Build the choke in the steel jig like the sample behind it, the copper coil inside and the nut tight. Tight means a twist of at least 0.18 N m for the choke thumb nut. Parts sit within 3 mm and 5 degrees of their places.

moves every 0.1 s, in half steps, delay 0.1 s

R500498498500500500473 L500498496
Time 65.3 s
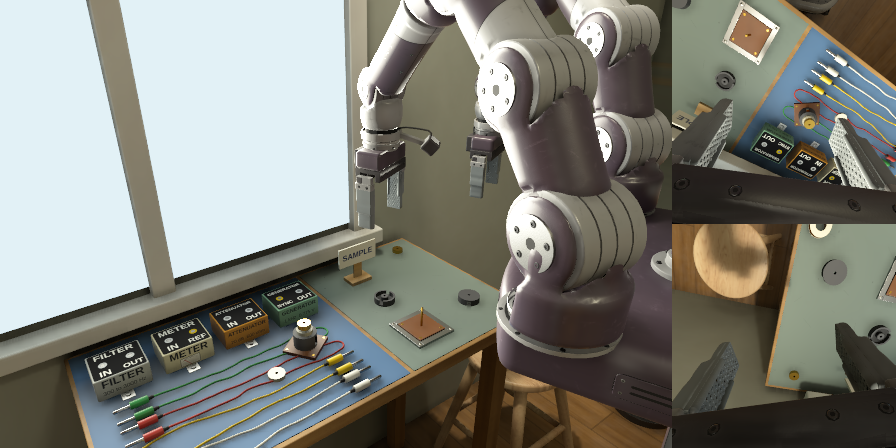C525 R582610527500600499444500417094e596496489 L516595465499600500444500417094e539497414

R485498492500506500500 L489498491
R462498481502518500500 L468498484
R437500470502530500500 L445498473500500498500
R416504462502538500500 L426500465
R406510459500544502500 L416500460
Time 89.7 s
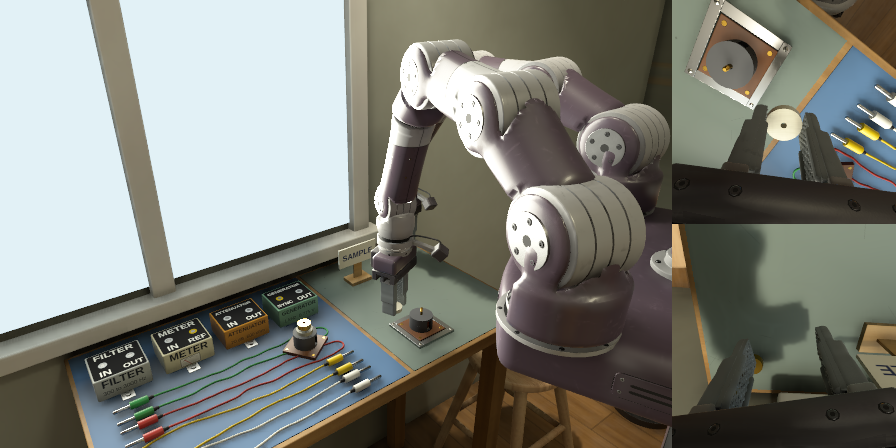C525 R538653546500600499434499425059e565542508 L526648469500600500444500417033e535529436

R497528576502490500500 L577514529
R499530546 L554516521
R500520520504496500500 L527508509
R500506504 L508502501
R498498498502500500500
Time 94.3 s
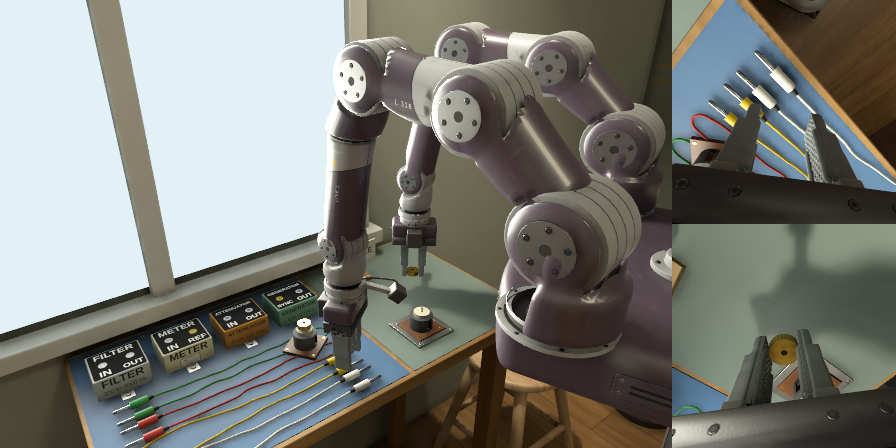C525 R539651504500600501599500488026e556527487 L499650433501600500466501406044e511526418

R505500394498404500500 L495500489
R506500412500418500500
R504500436500436500500 L500498500
R502500466500444500500
R504502486500442498500
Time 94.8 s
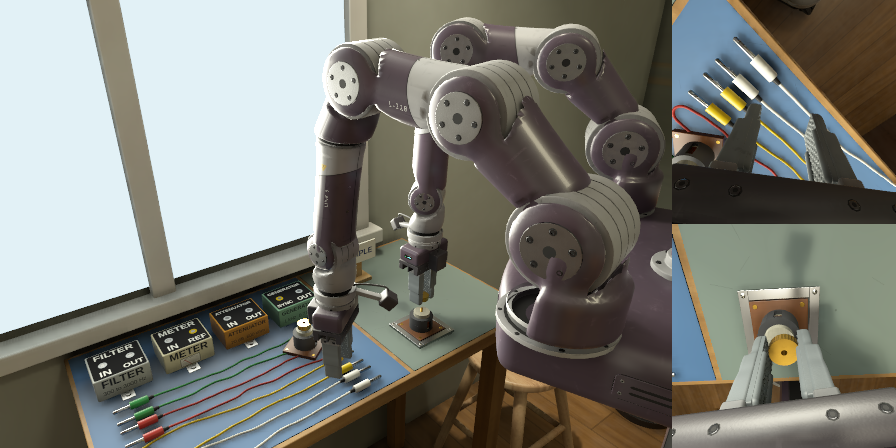C525 R540651478500600500575500566026e551524472 L495650428500600500466500406044e509526415

R502502496500426498500
R502500500500410500500
R502500500500402500500
R502500498500400500500
R502502498500400500500
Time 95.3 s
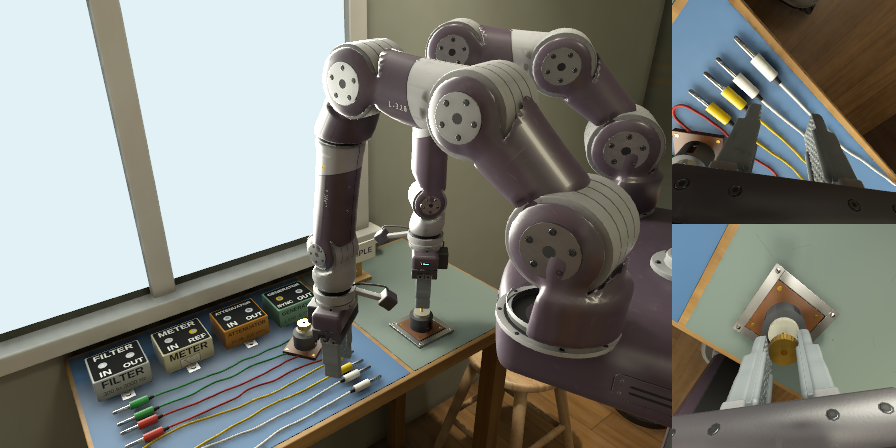C525 R540651475500600500504500600026e549524471 L494650428500600500466500406044e509526415

R502504498500404500500
R502504498500420500500
R502502500500440500500
R502500500500468500500
R502498498500490500500
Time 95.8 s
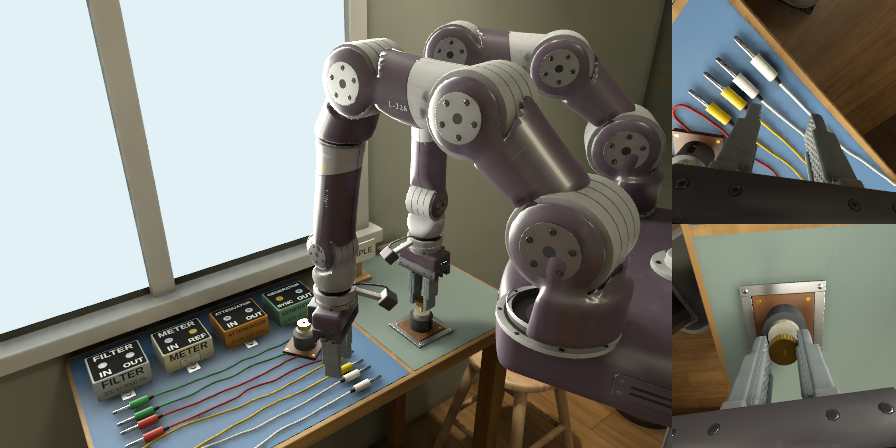C525 R540652475500600500434500575026e548525472 L494650428500600500466500406044e509526415

hold
hold
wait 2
R502500500 L502498500
R504500500
R504500500 L502500500
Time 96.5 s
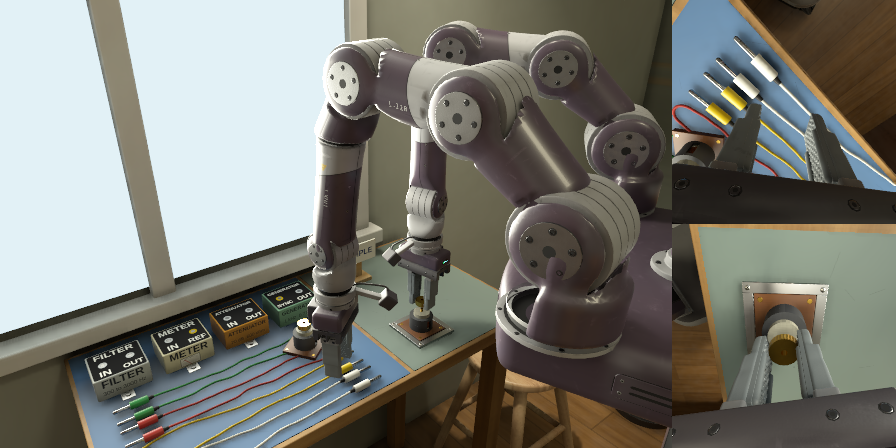C525 R540652475500600500428501569026e548526472 L495650428500600500466500406044e509526415

hold
hold
hold
R500502498
R500508496
R502514498
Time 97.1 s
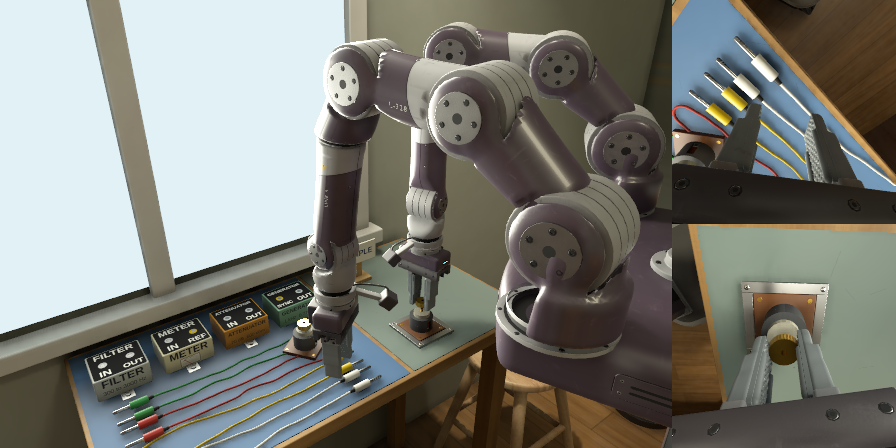C525 R540653475500600500428501569026e548526472 L495650429500600500466500406044e509526416

R502514498502498502500
R502508498
R502502498500500500500
hold
hold
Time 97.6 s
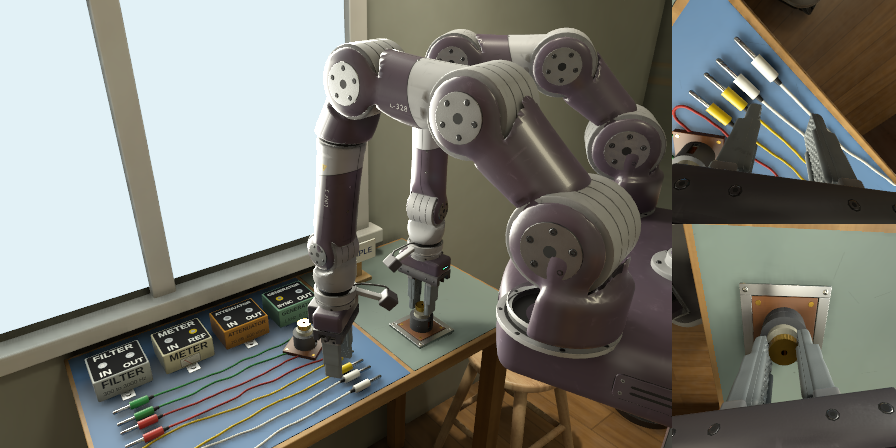C525 R540656475500600500427500569026e549529471 L495650429500600500466500406044e509526416

R502502498500534500500
R502502498500572500500
R502502498500596500500
R502502498500612502500
R502502498500618502500
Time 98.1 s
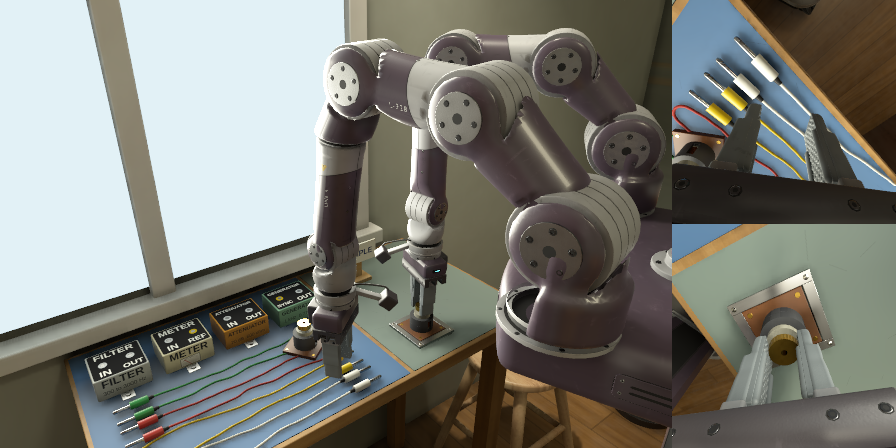C525 R540656475500600500475500597026e549529471 L495650429500600500466500406044e509526416

R502502498498618500500
R502502498498618500500
R502502498500620502500
R502502496500620502500
R502502496498620502500
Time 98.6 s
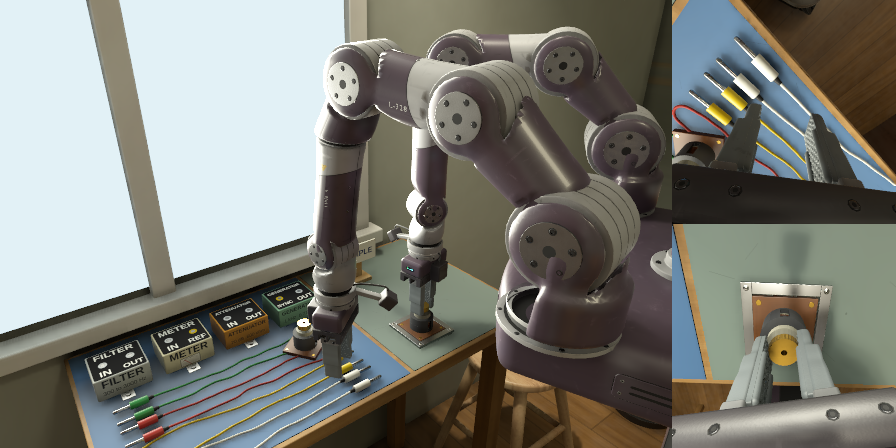C525 R540656475500600501576500565026e549529471 L495650429500600500466500406044e509526416

R502500498498618500500
R502500496498618500500
R502500496500620502500
R500500498500618502500e504504498 Le500500502
R500500496500618500500
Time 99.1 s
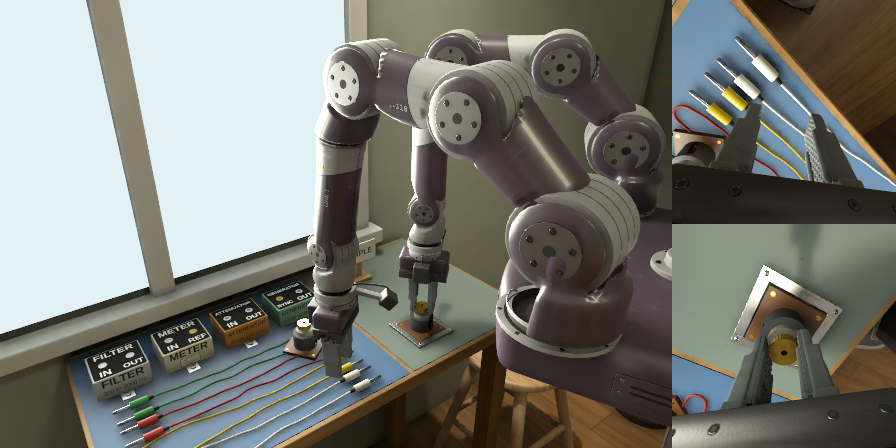C525 R541656475500600500592500460026e549529472 L495650429500600500466500406044e509526416

R500500496500618500500
R500500498498618500500
R500500498498618500500
R500500498500618500500 L502498498
R500500498498618502500
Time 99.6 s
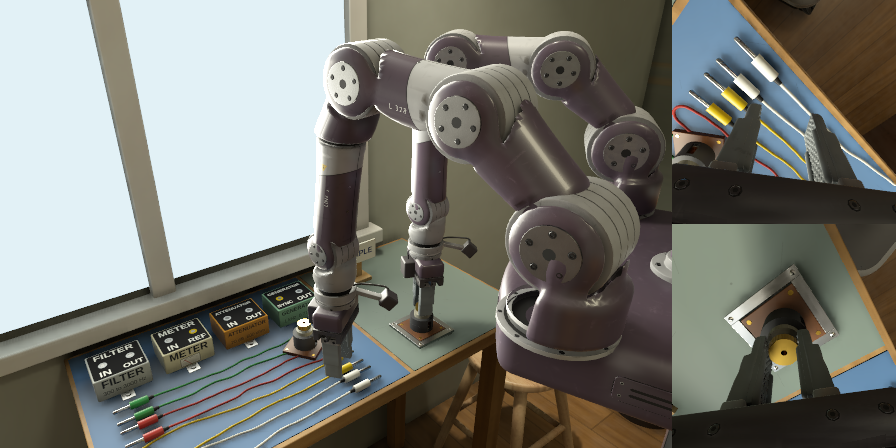C525 R541656475500600500515500401026e549529472 L495650429500600500466500406044e509526416

R500500498498618502500
R500500498498618502500
R500500498498618500500
R500500498498616500500
R500500500500616502500
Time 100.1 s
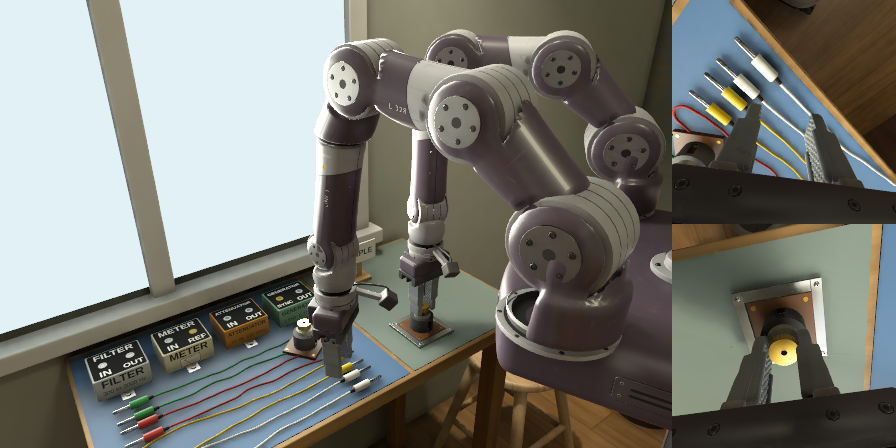C525 R541656475500600500412500453026e549529472 L495650429500600500466500406044e509526416

R500500500500618502500
R500500500500618502500
R500500498498616502500
R500500498498616502500
R500500498500616502500
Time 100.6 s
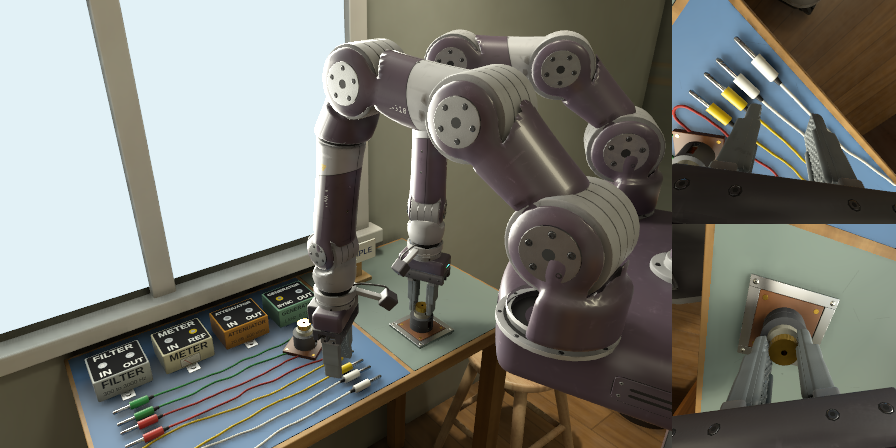C525 R540656475500600500419500559026e549529472 L495650429500600500466500406044e509526416

R500500498500616500500
R502500498500618500500
R502500498500618502500
R502500498500616502500
R502500498498616500500
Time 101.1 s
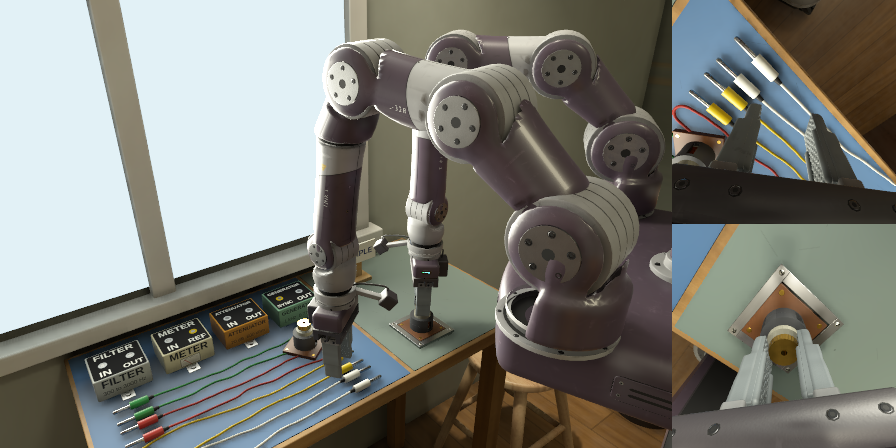C525 R540656475500600500507500600026e549529471 L495650429500600500466500406044e509526416

R502500498498616500500
R500500498500616502500
R500500498500616502500
R500500496498616502500
R500498496498616502500
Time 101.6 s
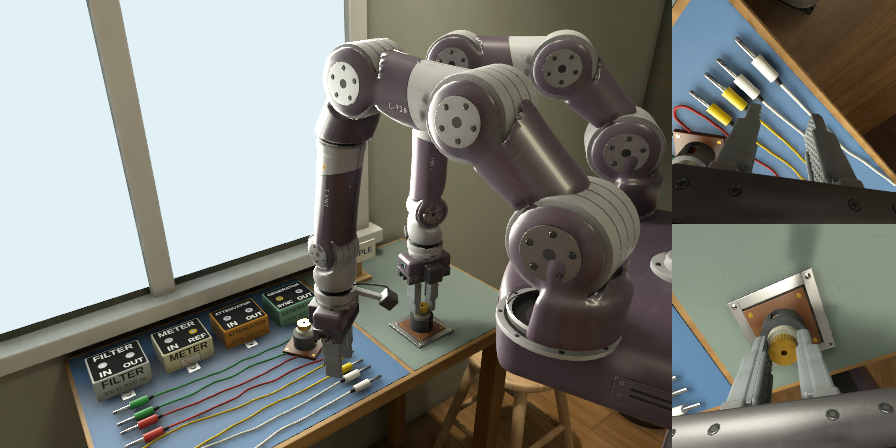C525 R541656475501600500596499528026e549529471 L495650429500600500466500406044e509526416

R500498498500616502500
R500500498500618502500
R500498498500618502500
R498498498500614502500
R498498498500600502500
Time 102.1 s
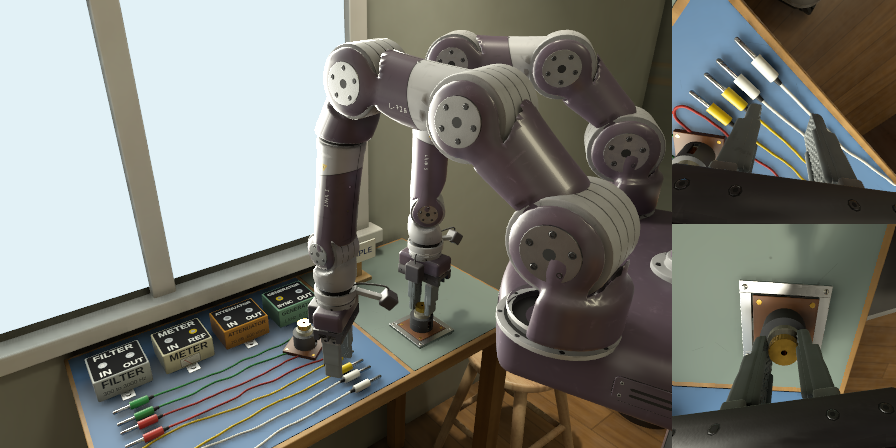C525 R541656475501600500567500426026e549529472 L495650429500600500466500406044e509526416

R498498498500582502500
R498498498500548502500
hold
hold
hold
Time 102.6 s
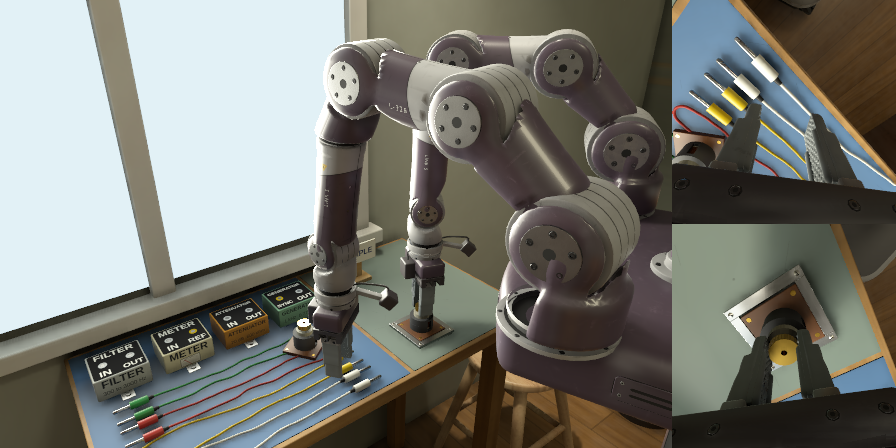C525 R541656475501600500523500403026e549529471 L495650429500600500466500406044e509526416

R500500498500498502511
hold
hold
hold
R502498498500474500500
R502498498500428500500
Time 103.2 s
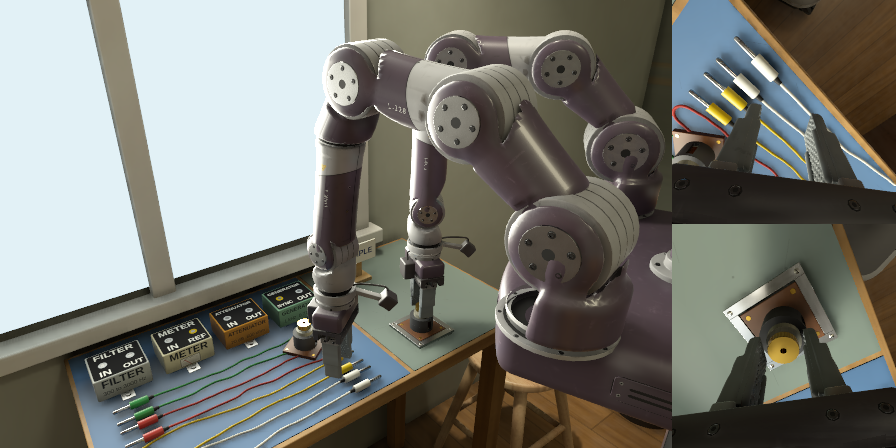C525 R540656475500600500523500403037e549529472 L495650429500600500466500406044e509526416

R502500500500396500500
R502500500502386500500
R502498498502384500500
R502498498502384500500
R502498498502384500500
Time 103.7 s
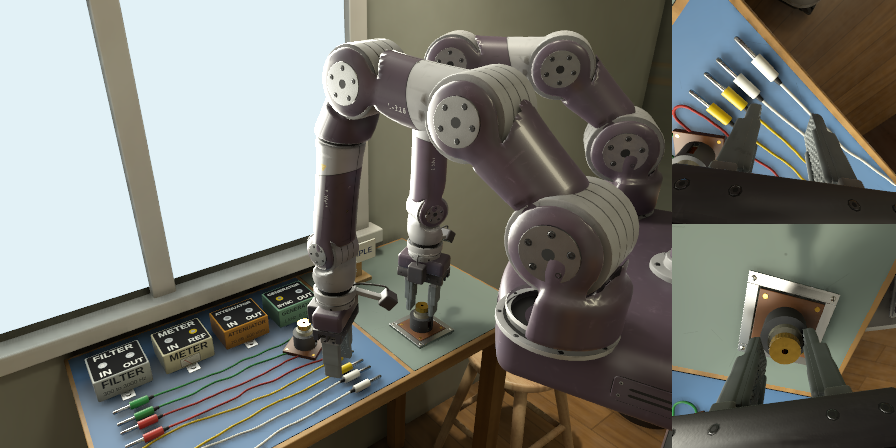C525 R540656475500600500591500458037e549529472 L495650429500600500466500406044e509526416

R502498500502384500500
R502498500500384500500
R500498498500384500500
R502500498502384500500
R502500498502384500500
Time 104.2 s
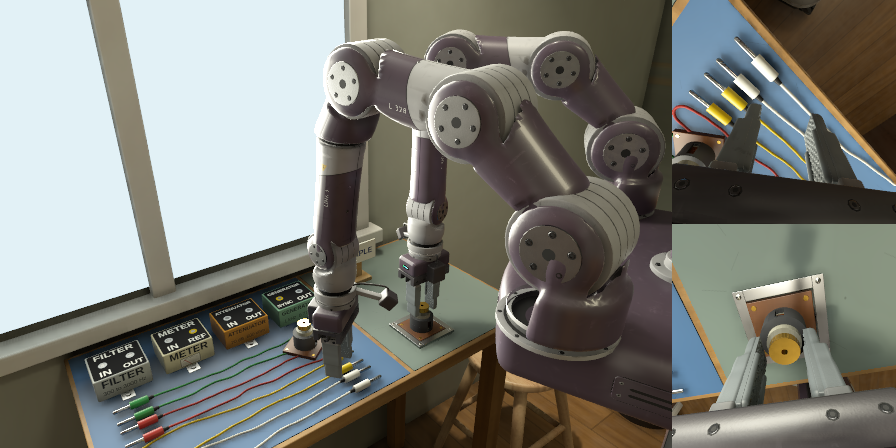C525 R540656475500600500577500563037e549529472 L495650429500600500466500406044e509526416

R502498498502384500500
R502498500500382500500
R502498500500384500500
R502500498502384500500
R500498498502384500500
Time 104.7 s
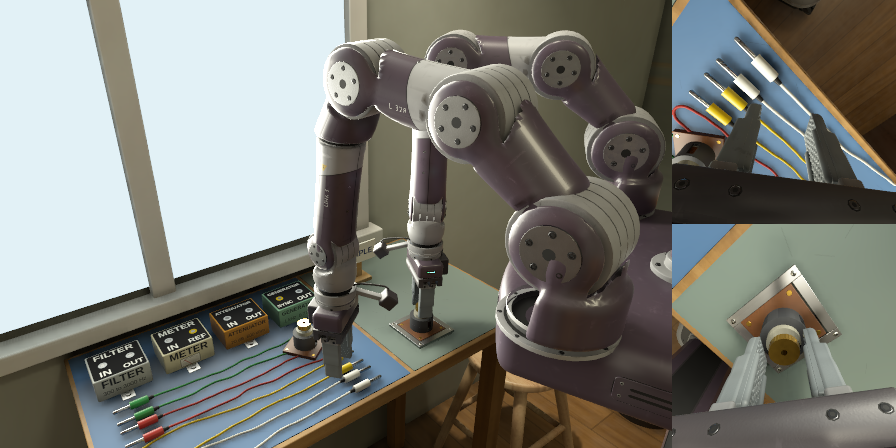C525 R540656475500600500487500599037e549529472 L495650429500600500466500406044e509526416

R502498498500384500500
R502500498500384500500
R502498500500384500500
R502498500502384500500
R502500498502384500500
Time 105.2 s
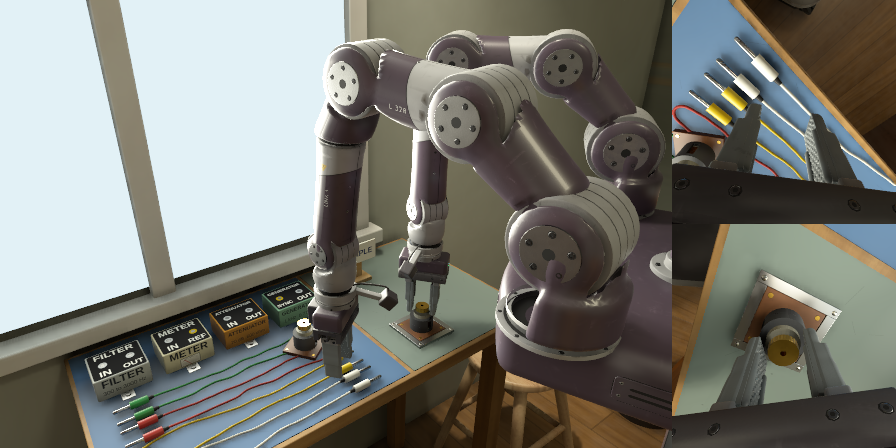C525 R540656475500600500402500522037e549529472 L495650429500600500466500406044e509526416

R502500498500384500500
R502498498500384498500
R502498500502384500500
R502500498502384500500
R502498498500384500500e511502495 Le500502502
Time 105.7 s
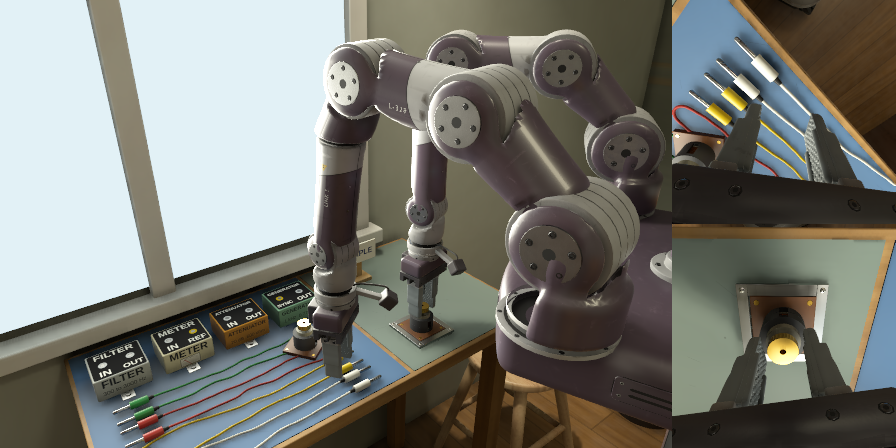C525 R540656475500600500429500429037e549529471 L495650429500600500466500406044e509526416

R504498498500382500500e510502497
R502498500500382500500e508502499 Le500500502
R500498500500384500500e506502499 Le498500504
R500498498500384500500e502502500
R500498498500384500500e502500500
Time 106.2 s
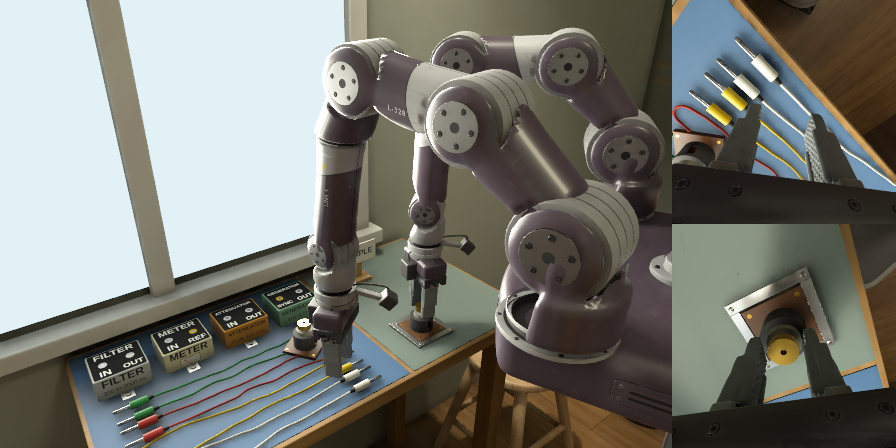C525 R540656475500600500543500410037e551530471 L495650429500600500466500406044e509526416

R502500500500384500500e506504501 Le500502502
R502498500500382500500e504502502
R502498498500382500500e500500502
R500498498500382500500e500502502
R500498500500382500500
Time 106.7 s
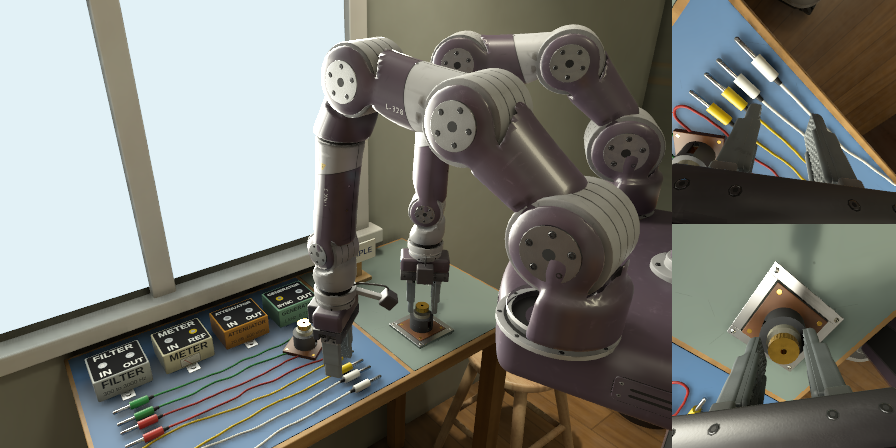C525 R541656475500600500599500488037e551529471 L495650429500600500466500406044e508526416

R502498500500382500500
R502500500500384500500
R500500498500384500500
R502498498502384500500
R502498498502384500500
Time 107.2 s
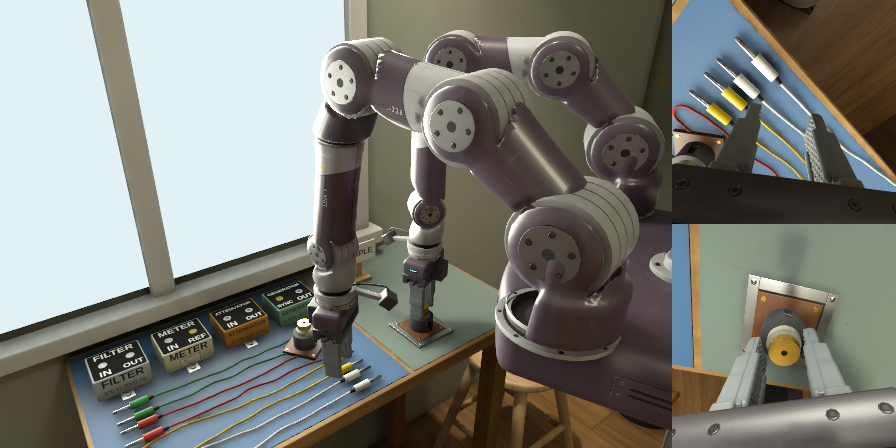C525 R540656475500600500545500589037e548529472 L495650429500600500466500406044e508526416

R502498498500384500500
R502500500500384500500
R502500500500384500500
R502498498502386500500
R502498498502414500500
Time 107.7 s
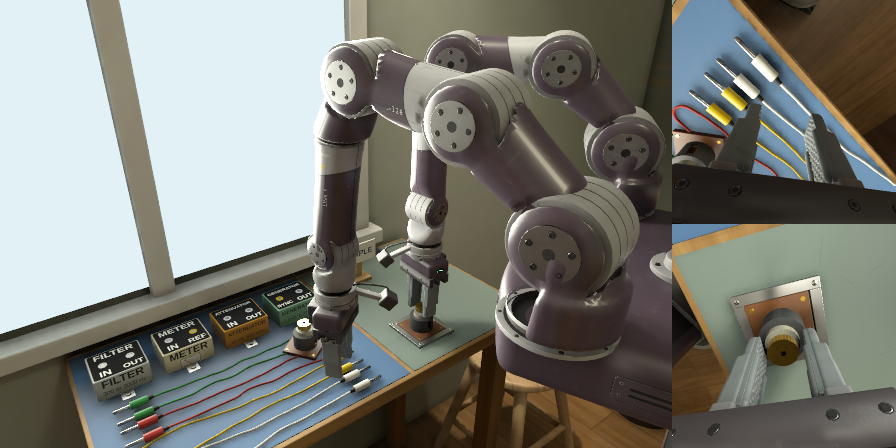C525 R540656475500600500439500579037e549529472 L495650429500600500466500406044e508526416

R502498498500460500500
hold
hold
R502498500500502500472
hold
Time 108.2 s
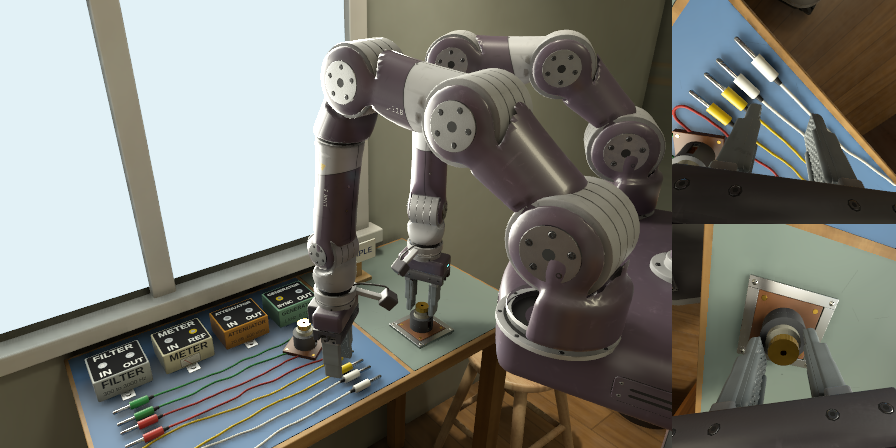C525 R540656475500600500413500550037e549529471 L495650429500600500466500406044e508526416

hold
hold
R502500498500504500500
R502500498500530500500
R502500498500562500500
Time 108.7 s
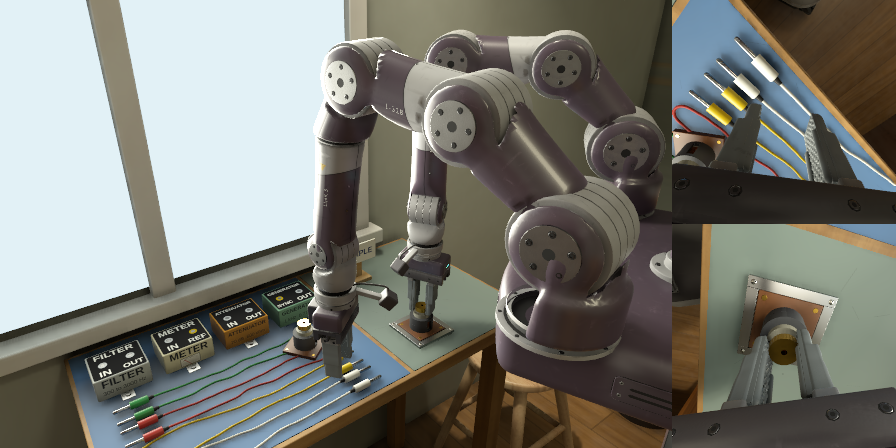C525 R540656475500600500414500551026e549529472 L495650429500600500466500406044e508526416

R502500498500590500500
R502500498500608500500
R502500498500616502500
R502500498500618502500
R502500498498616500500
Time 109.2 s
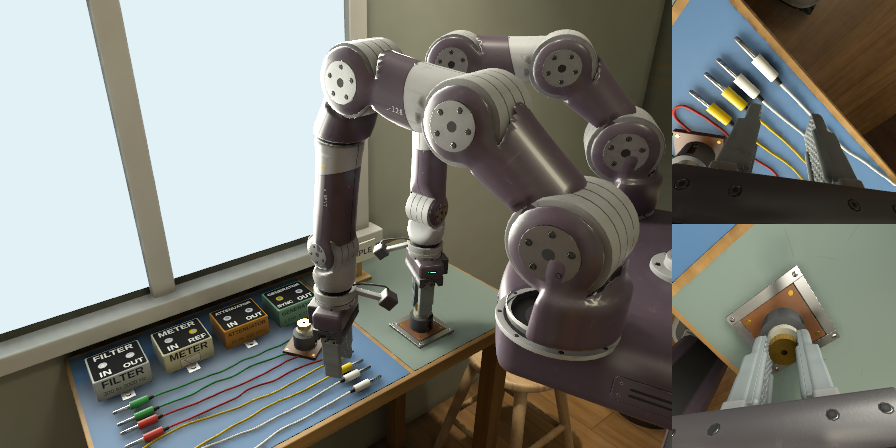C525 R540656475500600500494500600026e549529471 L495650429500600500466500406044e508526416

R502500498498616500500
R502500498500616502500
R502500498500616502500
R500500498500616500500
R500500498498616500500
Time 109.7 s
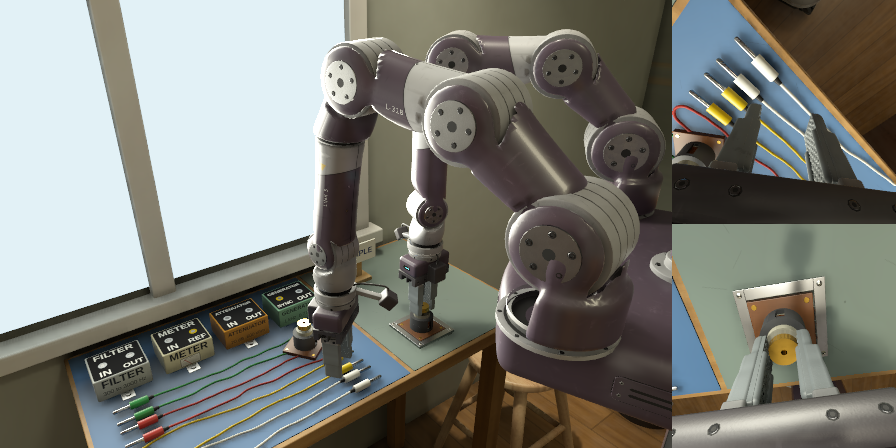C525 R540656475500600500587499549026e549529471 L495650429500600500466500406044e508526416

R500500498498618502500
R502500498500618502500
R500500498500616500500
R500500498500616500500e508504497 Le500500502
R500500498500616502500
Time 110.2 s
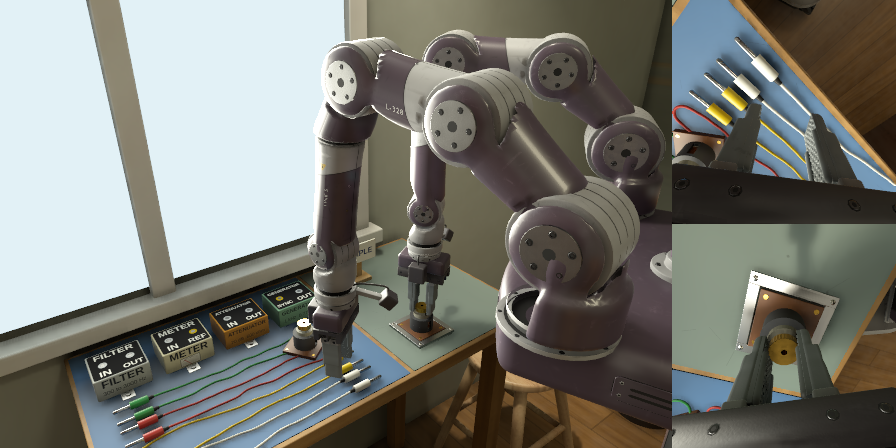C525 R540656475501600500582499443026e548529472 L495650429500600500466500406044e508526416

R500500496500616500500
R500500498500616500500
R500500498500616500500
R500500498500616502500
R500500498500616502500
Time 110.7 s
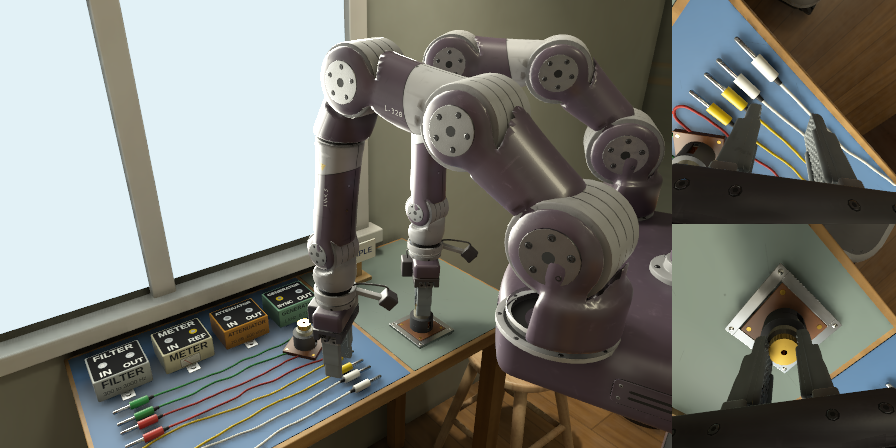C525 R541656475500600500496500400026e548529472 L495650429500600500466500406044e508526416

R500500498498616502500
R500500498498616502500
R500500498498618500500
R500500498498618500500
R500500498500616502500
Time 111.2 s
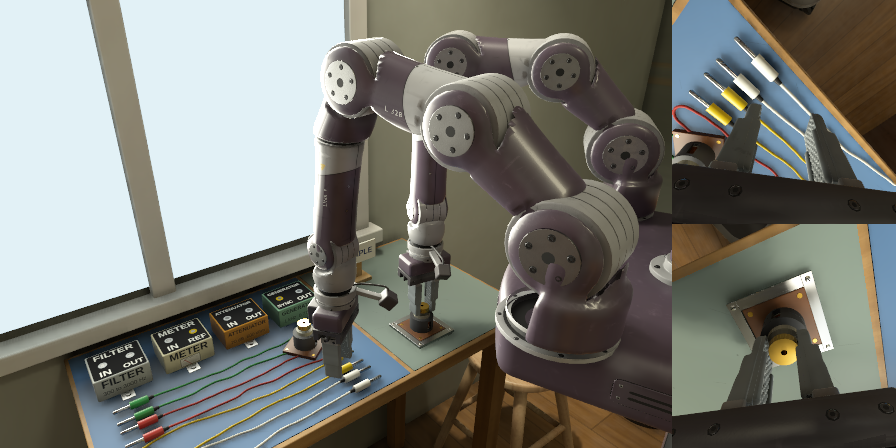C525 R541656475500600500408500460026e549529472 L495650429500600500466500406044e508526416

R500500498500616502500
R500500498498616502500
R500500498498616502500
R500500498500616502500
R500500498500616502500
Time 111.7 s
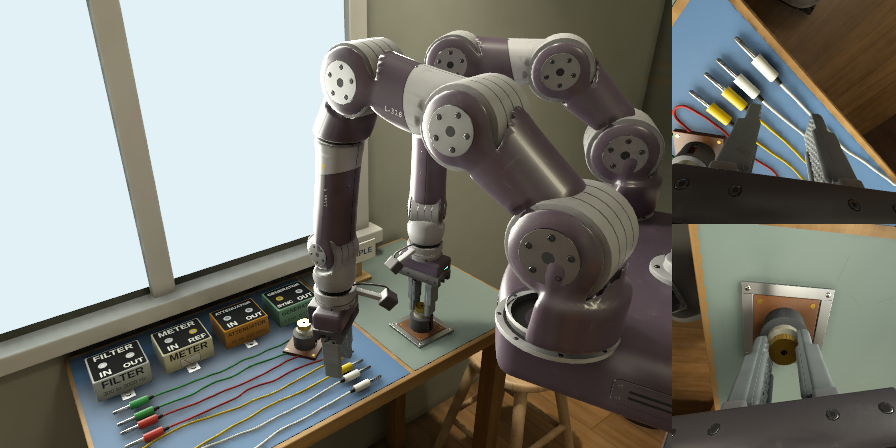C525 R541656475500600500431500573026e549529472 L495650429500600500466500406044e508526416

R500500498500616502500
R500500498500616500500
R500500498498616500500
R500500498500618502500
R500500498500618502500
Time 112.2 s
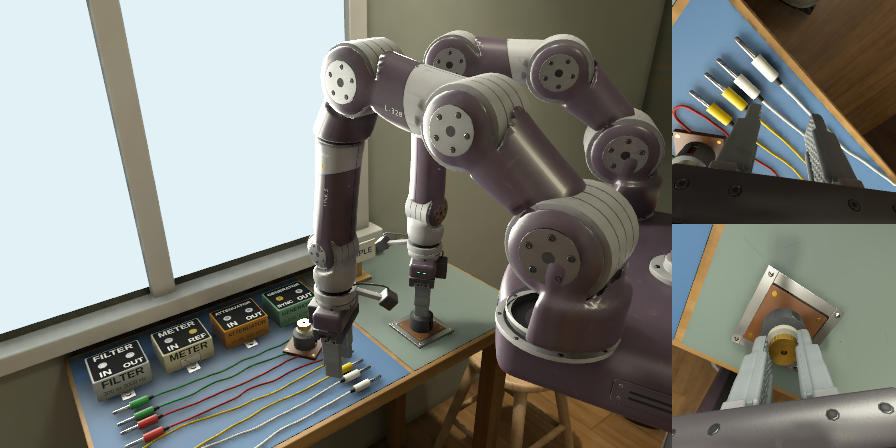C525 R541656475501600500535500594026e548529472 L495650429500600500466500406044e508526416

R500500498498616502500
R500500498498616502500
R500500498500616502500
R500500498500616502500
R500500498498616502500
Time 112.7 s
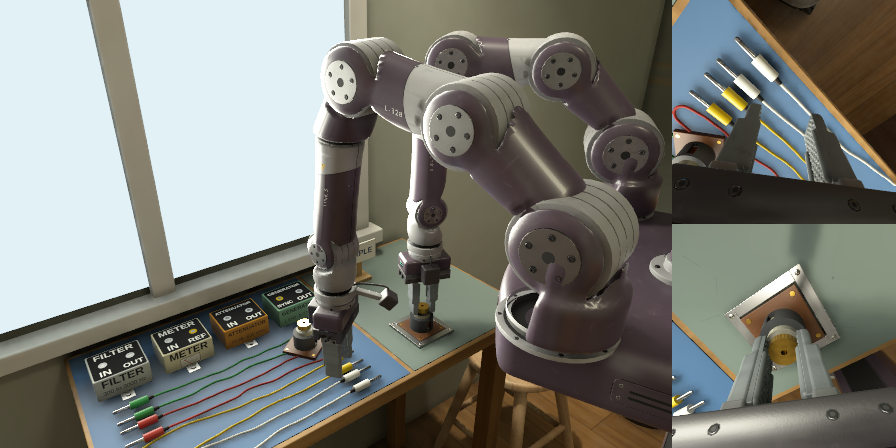C525 R541656475501600500600499510026e549529471 L495650429500600500466500406044e508526416

R500500498498618502500
R500500498500616500500
R500500498500600500500
R500500498500578502500
R500500498500546502500
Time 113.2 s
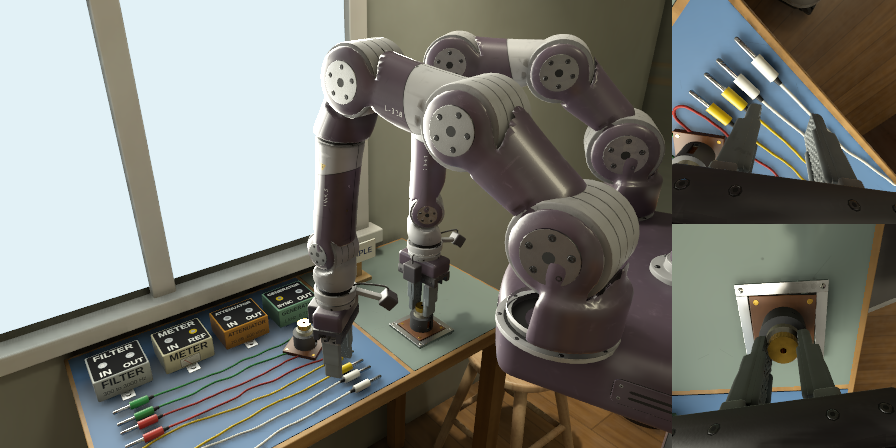C525 R540656475501600500566499425027e548529472 L495650429500600500466500406044e508526416

hold
R504500498
hold
hold
R504500498500500500534
hold
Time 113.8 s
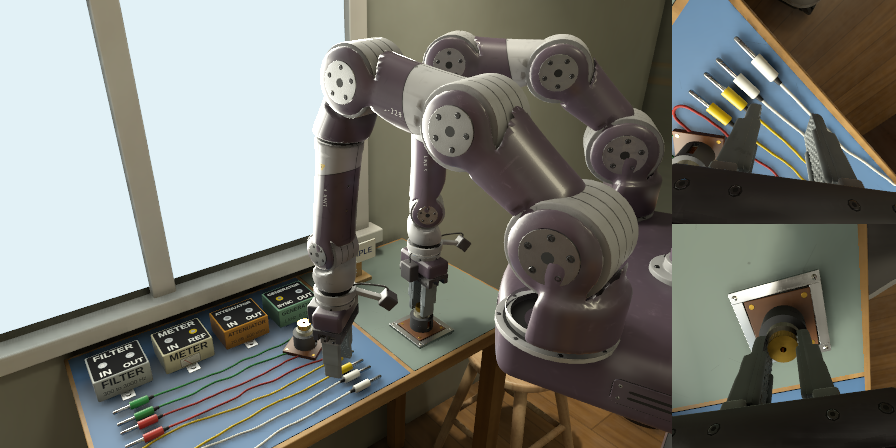C525 R540656475500600500550500413026e548529472 L495650429500600500466500406044e508526416

hold
hold
R500496498
R502478498
R504454498
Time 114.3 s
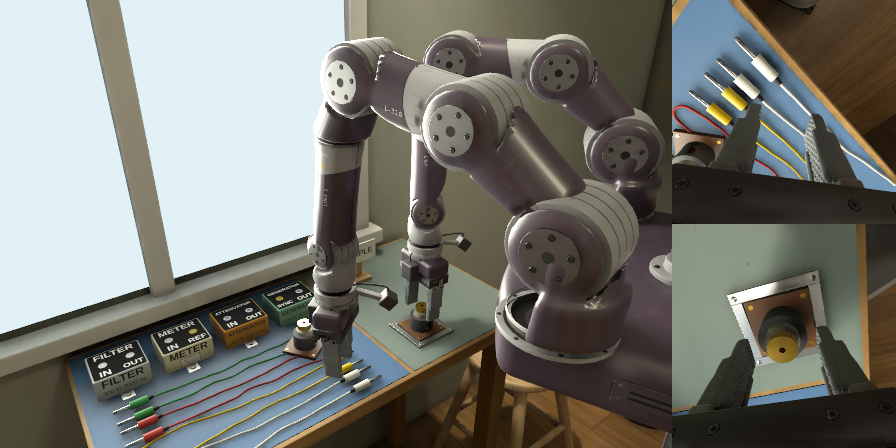C525 R540656475500600500550500413060e548529472 L495650429500600500466500406044e508526416

R511436495
R519426492
R538430484
R557444477
R557460477
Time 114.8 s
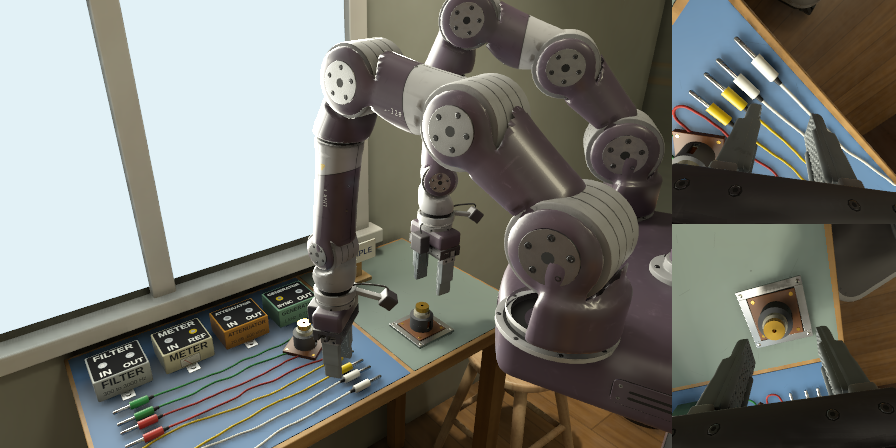C525 R546638473499600500550500413060e554513470 L495650429500600500466500406044e508526416

R549472480
R534484488500500498500
R515494494
hold
hold
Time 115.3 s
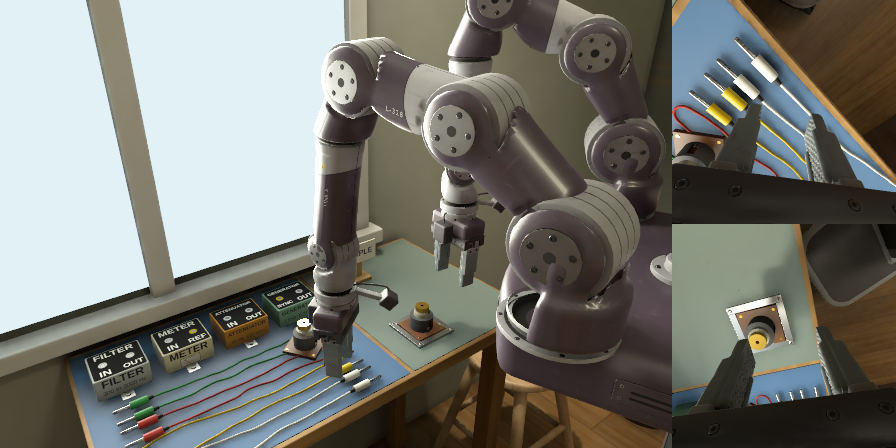C525 R554633470500600500550500413060e562506466 L495650429500600500466500406044e508526416

hold
hold
hold
hold
hold
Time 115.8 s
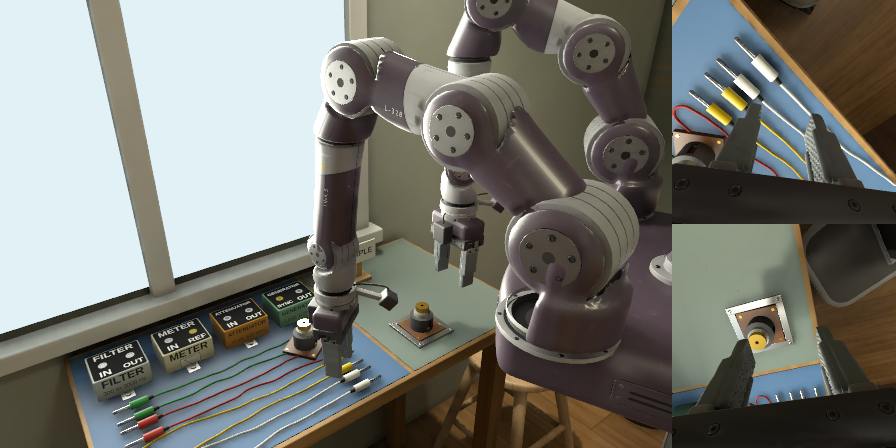C525 R554633470500600500550500413060e562506466 L495650429500600500466500406044e508526416

hold
hold
hold
hold
hold
